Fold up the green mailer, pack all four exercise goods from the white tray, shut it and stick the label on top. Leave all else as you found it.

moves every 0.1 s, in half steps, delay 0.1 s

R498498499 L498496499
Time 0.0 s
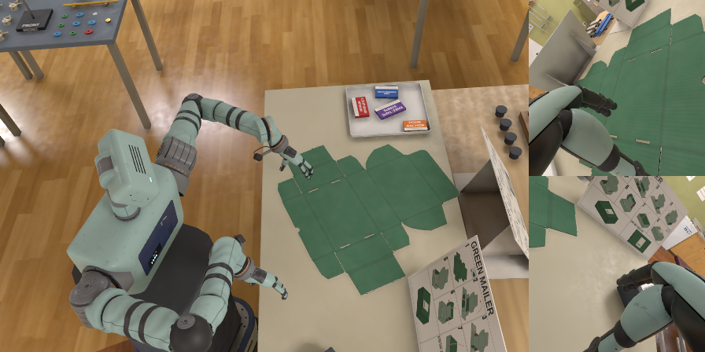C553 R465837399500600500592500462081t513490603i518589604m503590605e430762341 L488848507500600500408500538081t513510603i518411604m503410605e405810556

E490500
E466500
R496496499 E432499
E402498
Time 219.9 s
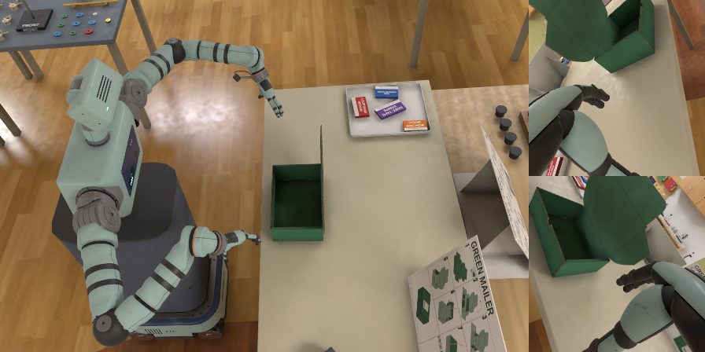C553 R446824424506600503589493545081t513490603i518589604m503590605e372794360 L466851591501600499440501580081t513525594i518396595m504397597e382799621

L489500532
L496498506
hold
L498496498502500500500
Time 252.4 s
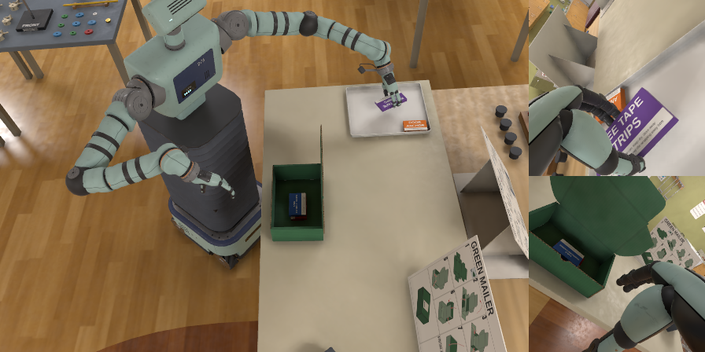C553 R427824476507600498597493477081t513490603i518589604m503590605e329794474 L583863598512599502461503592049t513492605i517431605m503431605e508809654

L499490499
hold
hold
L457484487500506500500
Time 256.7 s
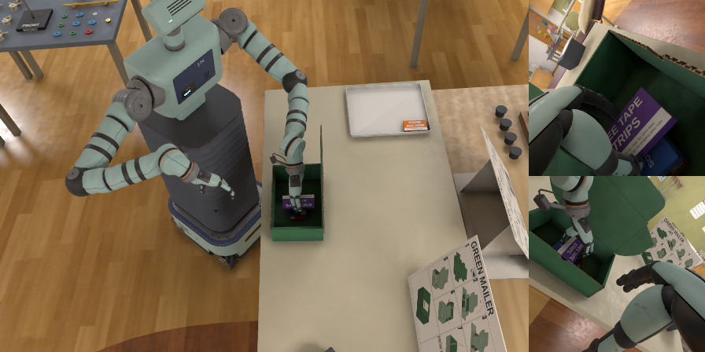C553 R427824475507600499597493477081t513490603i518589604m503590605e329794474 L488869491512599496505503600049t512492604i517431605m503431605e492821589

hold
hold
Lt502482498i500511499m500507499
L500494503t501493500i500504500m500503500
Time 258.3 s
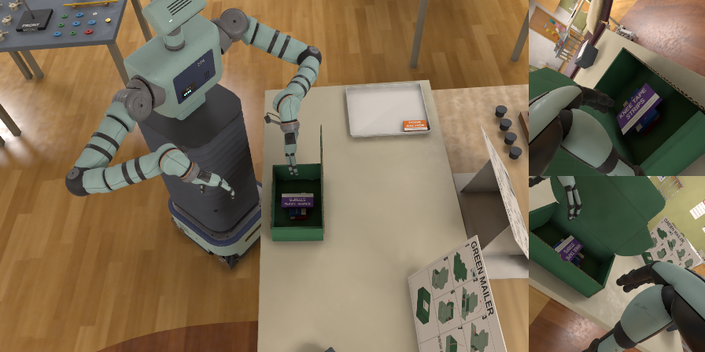C553 R427824475507600499597493477081t513490603i518589604m503590605e329794474 L487847522512599495501505600081t513518600i518404600m503404601e507816613

L510498611503494500500
L518498607501490501500
L531500604503486503500t500500499
L544500600503482503500
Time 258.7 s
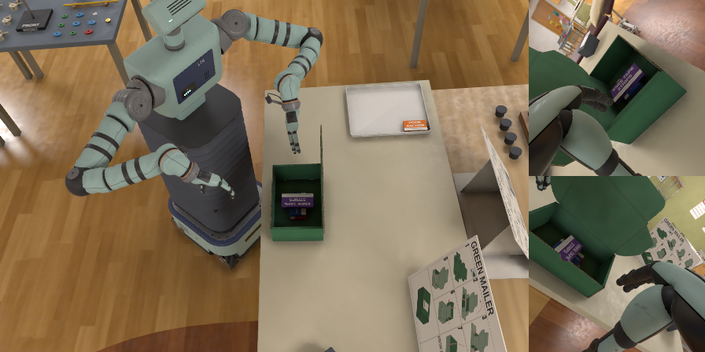C553 R427824475507600499597493477081t513490603i518589604m503590605e329794474 L490847545512599496495505600081t513519599i518403600m503403601e510814636

L555500593503478503500
L567502585501474504500
L578502576501470504500
L587502565503468503500
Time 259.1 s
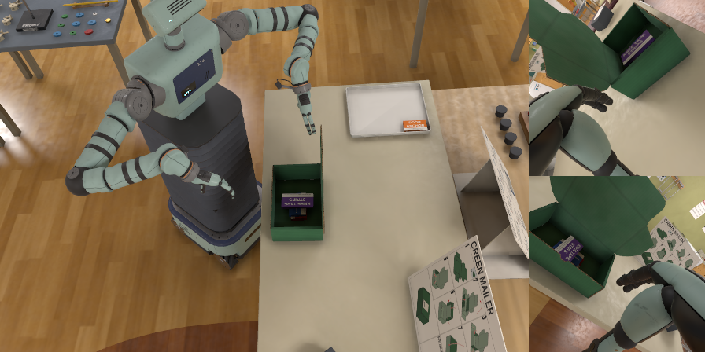C553 R427824475507600499597493477081t513490603i518589604m503590605e329794474 L503848565510600498477504597081t513518599i518403600m503403601e507805659

L589504549500466503500
L590506535500464503500e491496516
L589506520500462503500e500508497
L591506510500462503500e507512483
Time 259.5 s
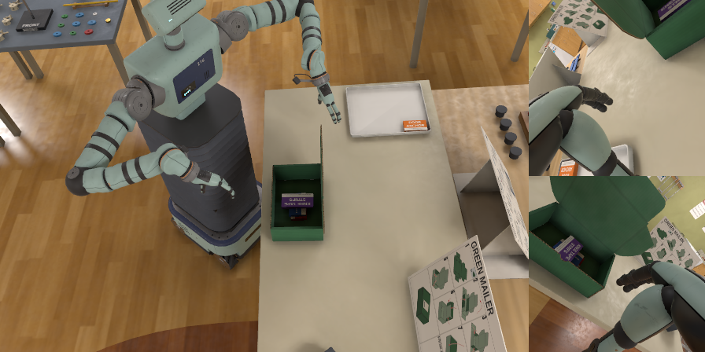C553 R427824475507600498597493477081t513490603i518589604m503590605e329794474 L524849575506600501452502588081t513518599i518403600m503403601e504798669

L590506505499464501500
L592506504499464501500
L595510504499462501500
L596512503499462501500
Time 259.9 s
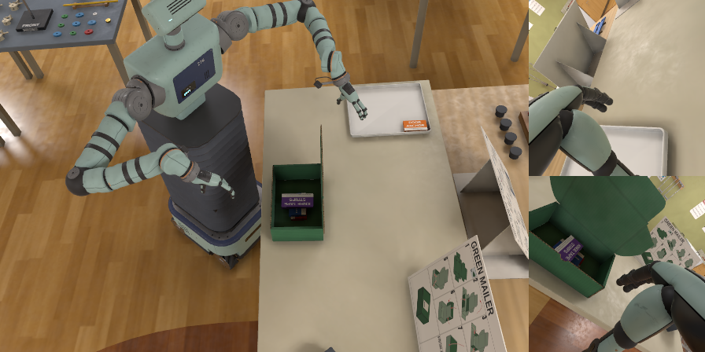C553 R427824475507600498597493477081t513490603i518589604m503590605e329794474 L545851576503600501429501571081t513519599i518403600m503403601e506801664

L597514505500464500500
L600514505500464500500
L602514503497462500500
L600518502497464500500
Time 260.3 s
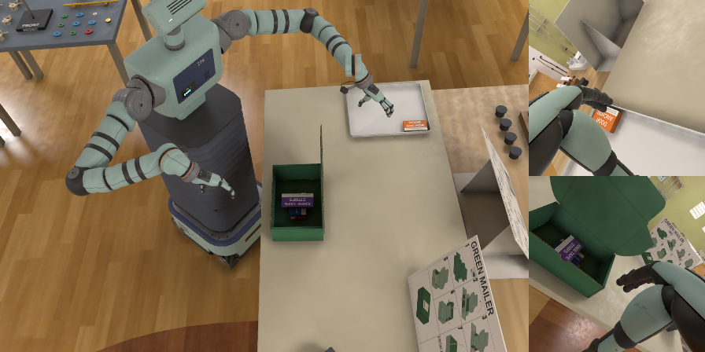C553 R427824475507600498597493477081t513490603i518589604m503590605e329794474 L567855577500600501412500548081t513519599i518403600m503403601e509806654

L588530502499470499500
L571542501499474499500
L540554500500484497500
L511558498
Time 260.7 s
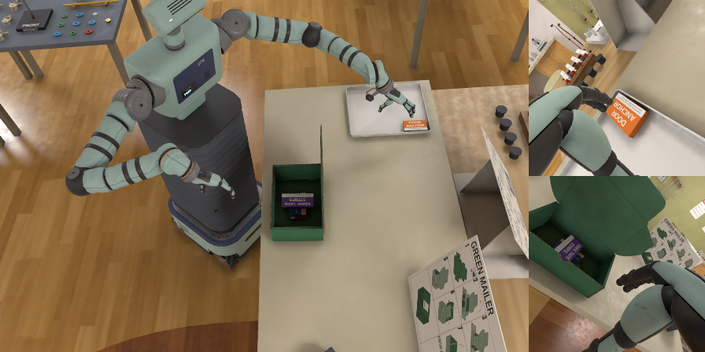C553 R427824475507600498597493477081t513490603i518589604m503590605e329794474 L585863578499600499404499528081t513519599i518403600m503402601e511810639

L499536499500500497500
L496510498
hold
hold
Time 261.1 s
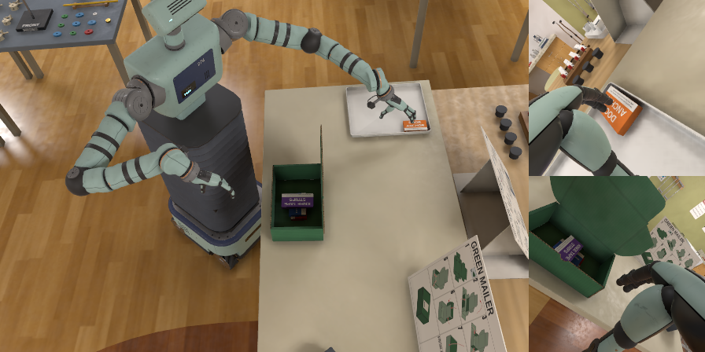C553 R427824476507600498597493477081t513490603i518589604m503590605e329794474 L586870578500600499404500527081t513519599i518403600m503402601e510814634

hold
hold
L497496500
L496496498
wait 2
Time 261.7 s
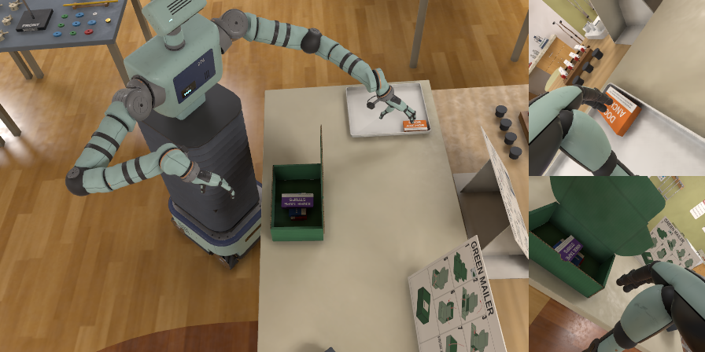C553 R427824475507600498597493477081t513490603i518589604m503590605e329794474 L586870577500600500404500527081t513519599i518403600m503402601e510814634

hold
L499502501
L499510501
L499508501
L497498500
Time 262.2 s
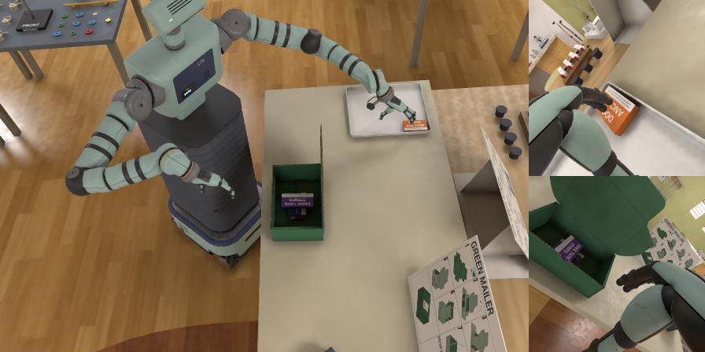C553 R427824475507600498597493477081t513490603i518589604m503590605e329794474 L586871577500600499404500527081t513519599i518403600m503402601e510814634

hold
L497496503
L493500504
L487500506
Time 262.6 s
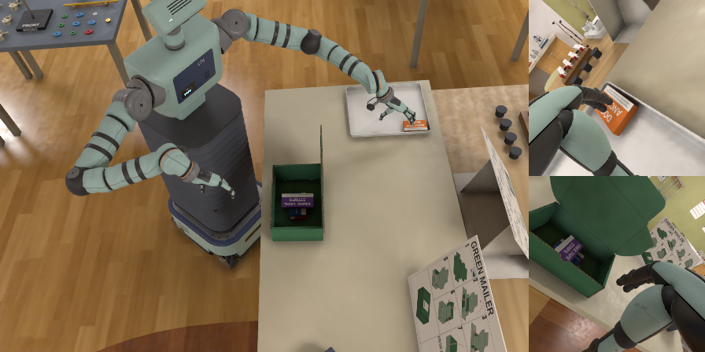C553 R427824475507600498597493477081t513490603i518589604m503590605e329794474 L586872577500600500404500527081t513519599i518403600m503402601e510814634

L480498510
L471500512
L467500514
L465498515
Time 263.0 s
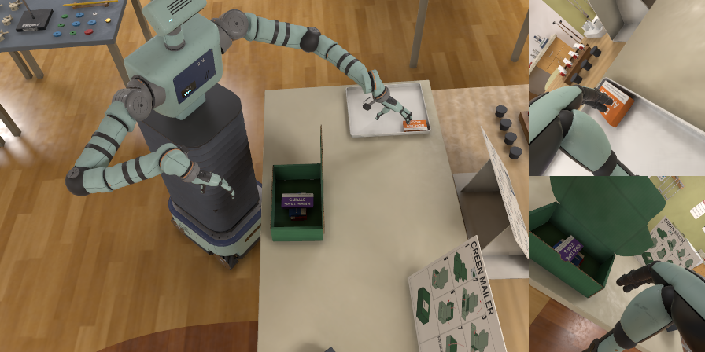C553 R427824475507600498597493477081t513490603i518589604m503590605e329794474 L582872579500600500404500527081t513519599i518403600m503402601e509815639

L465498515
L465500515
L465500515
L466498516
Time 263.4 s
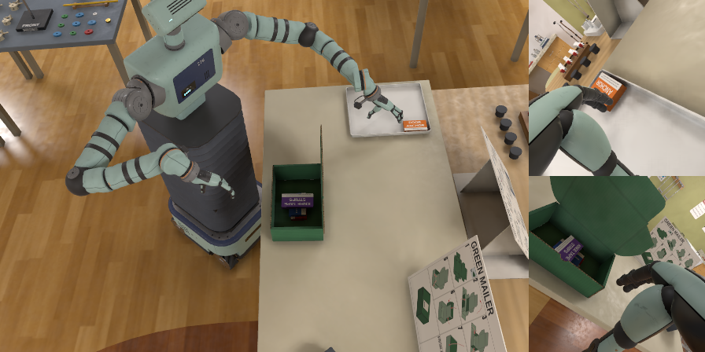C553 R427824475507600498597493477081t513490603i518589604m503590605e329794474 L574873582500600499404500527081t513519599i518403600m503402601e507816647

L472498511
L487498506
hold
hold
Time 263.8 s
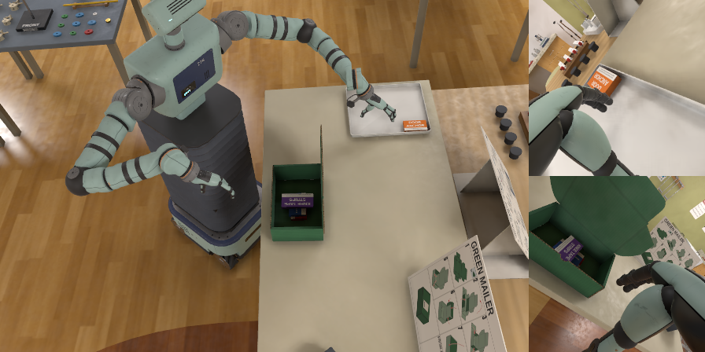C553 R427824476507600498597493477081t513490603i518589604m503590605e329794474 L569873584500600499404500527081t513519599i518403600m503402601e506816652

hold
L535490485506500495500
L570486470512500489500
L576496468514498485500
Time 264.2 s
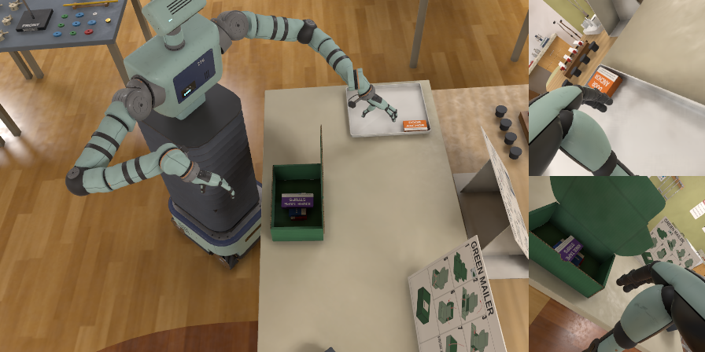C553 R427824476507600498597493477081t513490603i518589604m503590605e329794474 L572873583501600501404501527081t513519599i518403600m503402601e507816649

L565506471512498487500
L538512482508500491500
L512514495
hold
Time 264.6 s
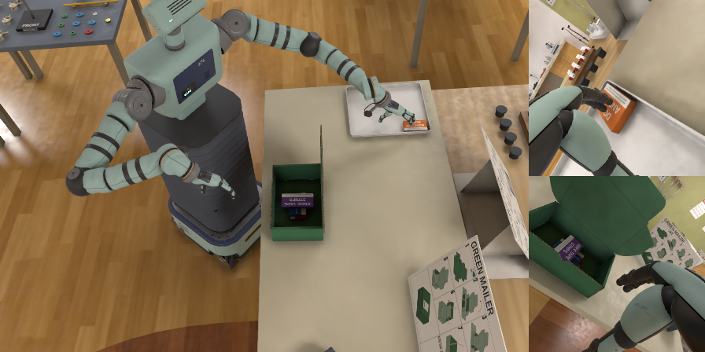C553 R427824475507600498597493477081t513490603i518589604m503590605e329794474 L586874577509599510404506526081t513519599i518403600m503402601e509816632

hold
Lm501500500
L500498500
hold
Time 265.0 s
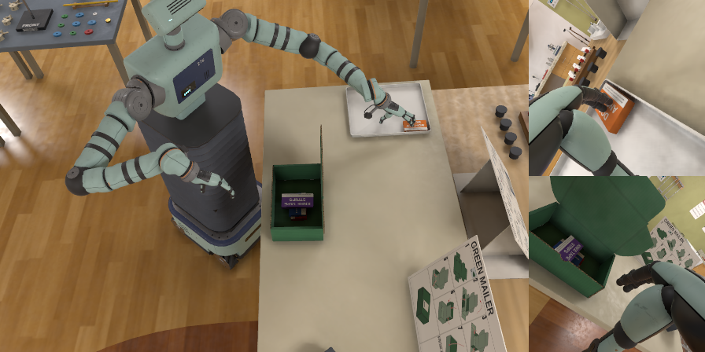C553 R427824476507600498597493477081t513490603i518589604m503590605e329794474 L586875577510599510404507527081t513519599i518403600m503402600e509817631

L499498501
L497500503501500501500
L493500504501500504500
L484500506m500501501
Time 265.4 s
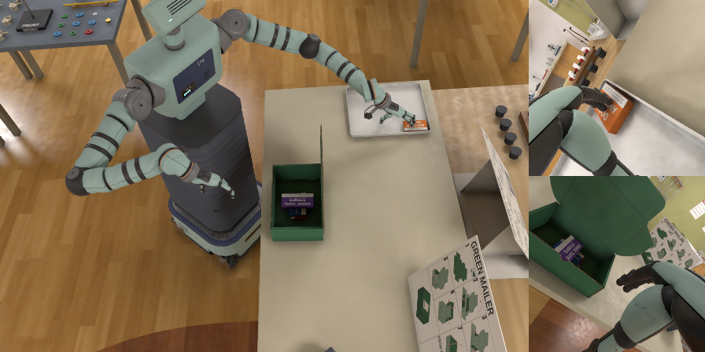C553 R427824475507600498597493477081t513490603i518589604m503590605e329794474 L586875577510599510404507527081t513519599i518402599m503401600e509817631

L475500511500500503500
L471500515
L469500514m500504502
L469500514498500504500i501502501
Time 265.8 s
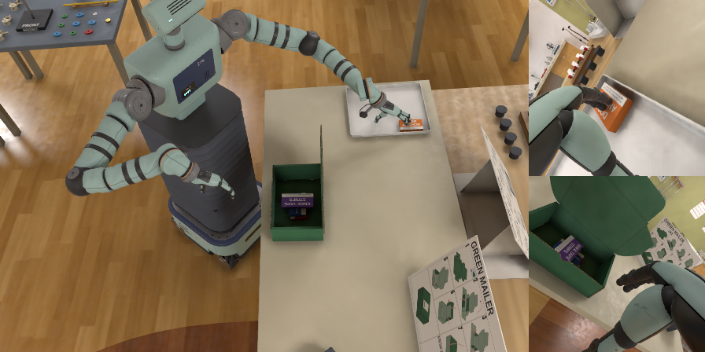C553 R427824475507600498597493477081t513490603i518589604m503590605e329794474 L581875579509599510404506527081t513519598i518402599m503400600e508818636

L469500514
L471500512m500504501
L471500512501500504500
L471500512m501504501
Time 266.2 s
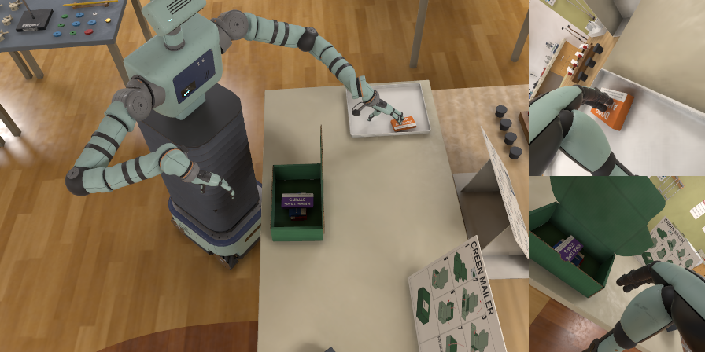C553 R427824475507600498597493477081t513490603i518589604m503590605e329794474 L575875581508599509404505527081t513519598i518403600m503402601e507818643

L472500511498500504500i499500500m501503501e500494521
L481500509e501494513
hold
hold
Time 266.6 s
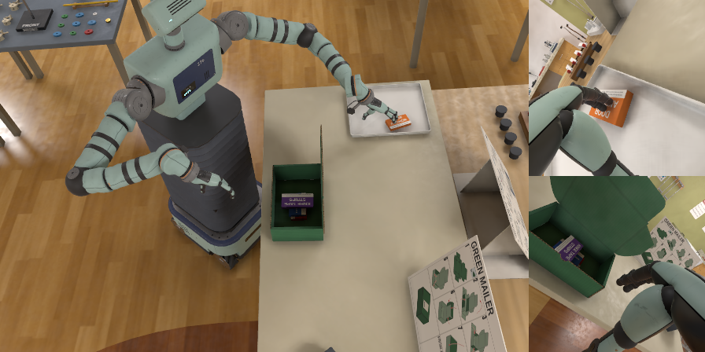C553 R427824475507600498597493477081t513490603i518589604m503590605e329794474 L571875583507599509404505527081t513519599i518403600m503402601e506818648

hold
L507484502500494503500
L514470501497486503500
L524474497496476501500m500499500
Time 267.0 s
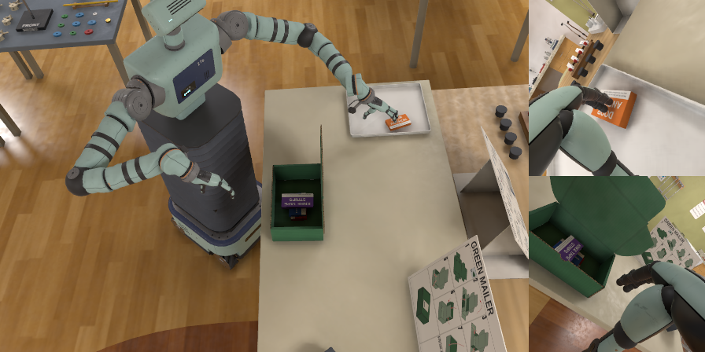C553 R427824475507600498597493477081t513490603i518589604m503590605e329794474 L572873583506599508403504523081t513519599i518403600m504405602e507817647

L532484493494466502500m500498499
L536488492494464502500
L534490494494464500500
L534490494494464500500m500499500
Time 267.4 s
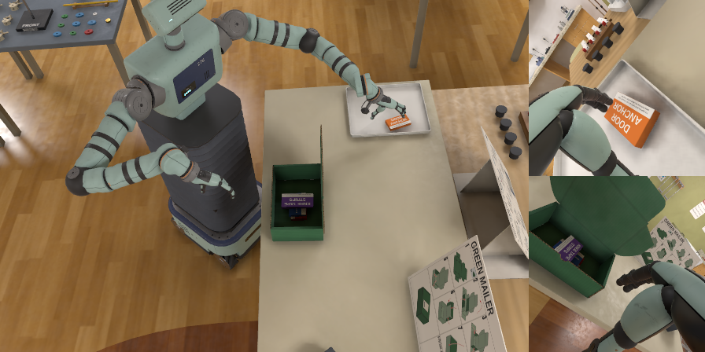C553 R427824475507600498597493477081t513490603i518589604m503590605e329794474 L579870581502600505400502499081t513519599i517403600m504403601e508817639

L534492494493466501500
L530502495494468500500
L526512496496474498500
L513524499499486499500
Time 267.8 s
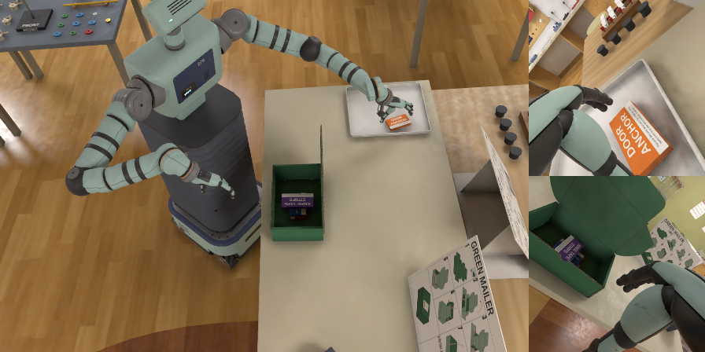C553 R427824475507600498597493477081t513490603i518589604m503590605e329794474 L587871580500600501404501473081t513519599i517403600m504402601e509816626

L501532501
L499520501
hold
L497498503
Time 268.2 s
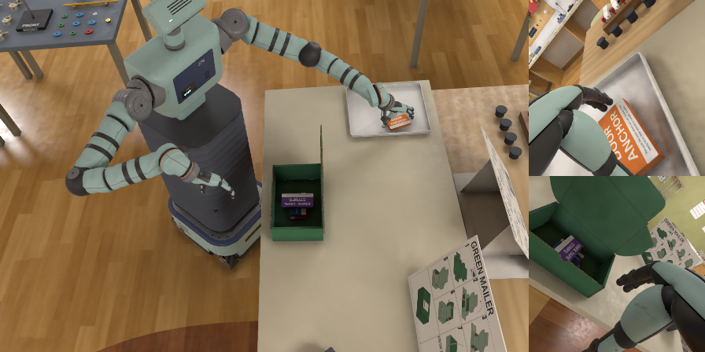C553 R427824475507600498597493477081t513490603i518589604m503590605e329794474 L588876580501600501405501470081t513519599i517403600m504402601e508816619

hold
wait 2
Lt500495503i500506504m500506504
Lt500490505i500511505m500512504
Lt500490505i500514505m500513504
